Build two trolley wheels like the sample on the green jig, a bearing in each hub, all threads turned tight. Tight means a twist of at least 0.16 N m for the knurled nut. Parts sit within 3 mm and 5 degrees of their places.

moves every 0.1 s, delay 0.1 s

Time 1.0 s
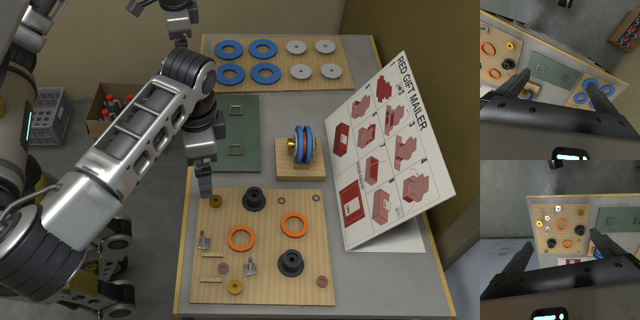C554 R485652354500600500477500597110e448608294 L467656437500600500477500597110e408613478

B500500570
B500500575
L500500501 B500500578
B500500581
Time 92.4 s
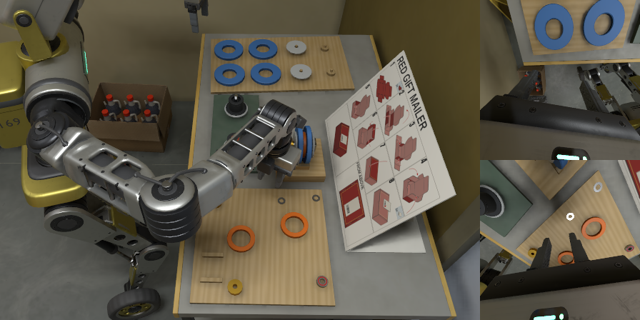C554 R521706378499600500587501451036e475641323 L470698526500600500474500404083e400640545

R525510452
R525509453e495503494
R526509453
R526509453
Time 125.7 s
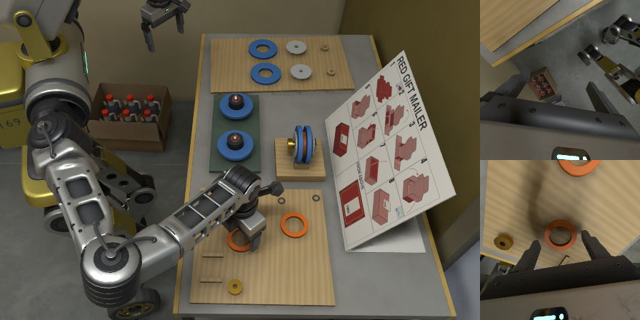C554 R503723353500600500564500423080e454651303 L446698503500600500435500424110e388643547

R500510500
R500508500
hold
hold
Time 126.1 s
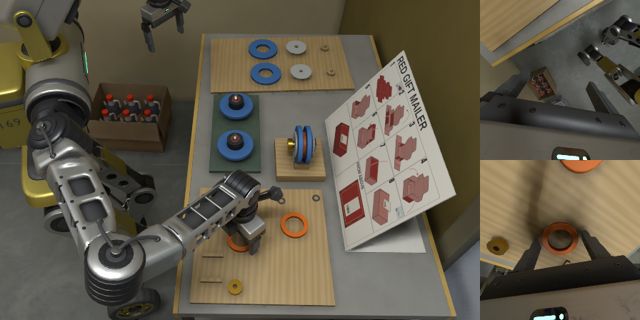C554 R503727353500600500564500423080e455651304 L446698503500600500436500423110e388643547

R500500500500500500481
hold
hold
hold
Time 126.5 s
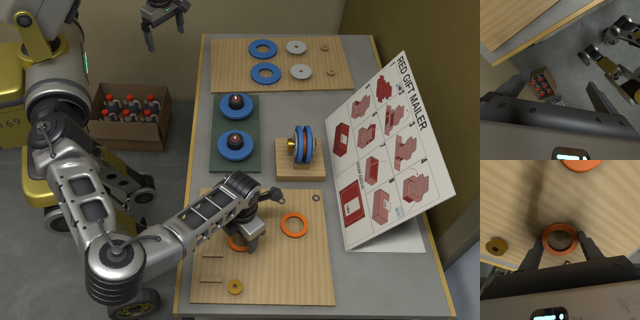C554 R503728353500600500564500423067e455651304 L446698503500600500436500423110e388643547

hold
R500500500500500500492
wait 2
R500493500
R500486502
R499479514
R498475528
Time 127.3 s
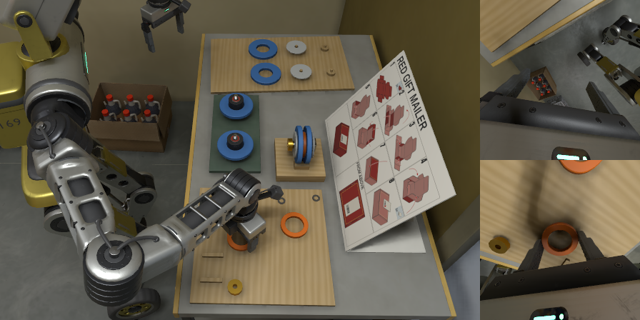C554 R503725353500600500564500423067e455651303 L446698503500600500436500423110e388643547

R498476541500500500500
R498479548
R497483552
R497485553e532482533
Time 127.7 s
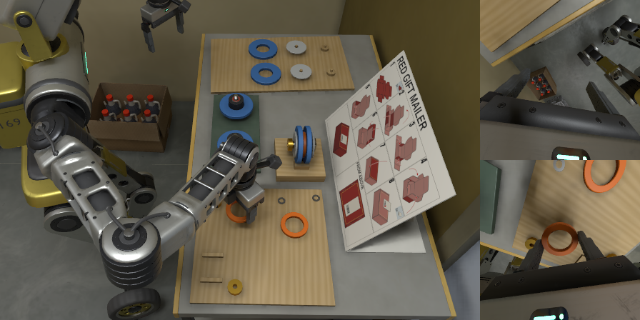C554 R502715369500600500564500423067e463646310 L446698503500600500436500423110e388643547

R497486553e530481536
R497485552
R497486552
R497488550
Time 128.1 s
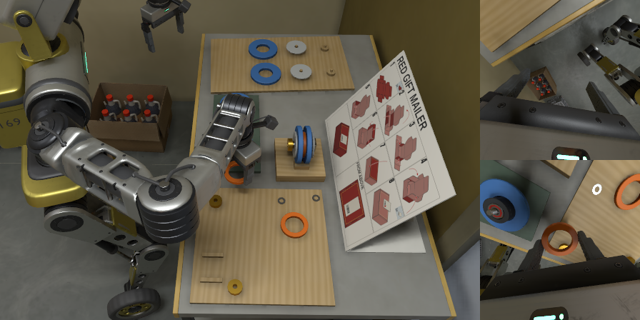C554 R500708392500600499564499423067e477639326 L446698503500600500436500423110e388643547

R498491545
R498493540
R498496532
R499499525
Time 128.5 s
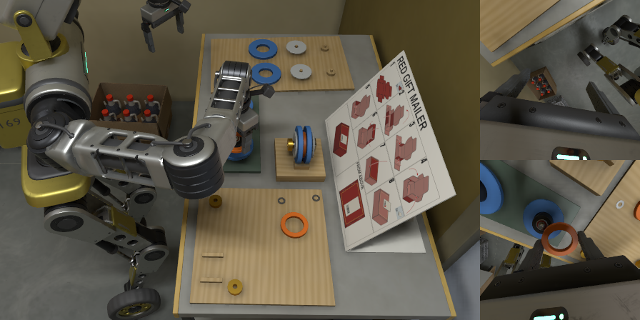C554 R499704411500600499564500423067e485636343 L446698503500600500436500424110e388643547

R500503517e504497516
R499505511
R500504506
R500504502
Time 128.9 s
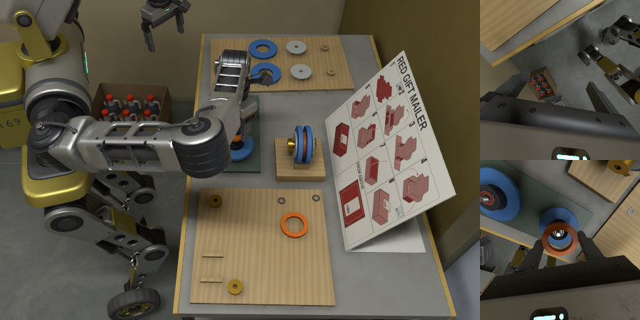C554 R499705420500600500564500423067e487635350 L446698503500600500436500424110e388643547

hold
hold
hold
R500502499
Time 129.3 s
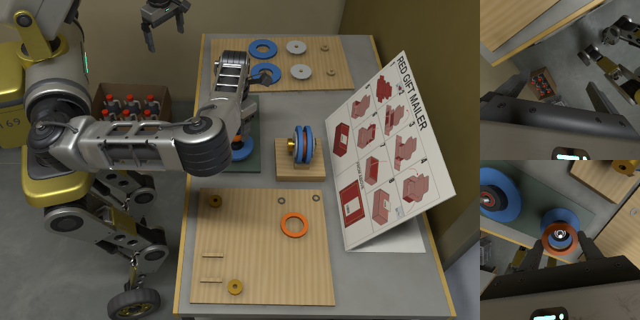C554 R499706420500600500564500423067e487635351 L446698503500600500436500423110e388643547

R500505499
R500510500
R500512500
R500511500
